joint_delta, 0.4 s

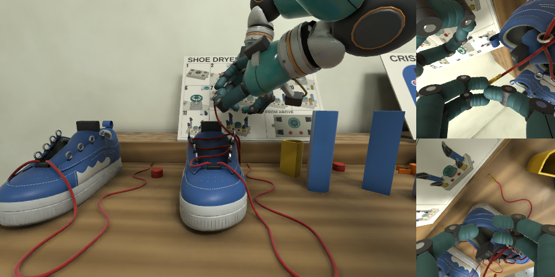R joints 117 48 -70 71 -79 89 4, 616 -77 143, 3 20 -98, -70 -70 -17, 17, tips 0 -18 129, 12 17 130, -12 17 130. L joints 150 8 -115 88 -107 105 -84, 555 -22 186, 78 58 -24, -55 44 -71, 0, tips 0 6 129, 12 -5 131, -12 -2 130. Torso joints 378. Base. Head 0 10. Camera 188 0 158, 98 0 -17, 0 -100 0

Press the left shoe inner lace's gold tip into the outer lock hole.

R501483501494497490510501t500500500i500500500m500500500 L477481464495479502502500t500497498i500503498m500501499 B500500500 E501500
